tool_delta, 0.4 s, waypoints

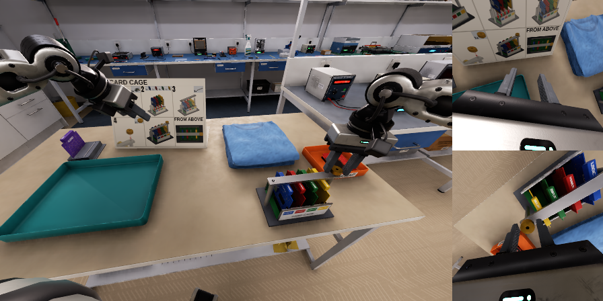R 297 298 277, 0 100 0, -98 0 20, 36. L -270 218 429, 21 81 55, 94 0 -35, 44. Base. Head 16 40. Camera 443, 0 64 76, 100 0 0

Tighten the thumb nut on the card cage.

R500500500500500433500 L500500500 B500500500 E500500
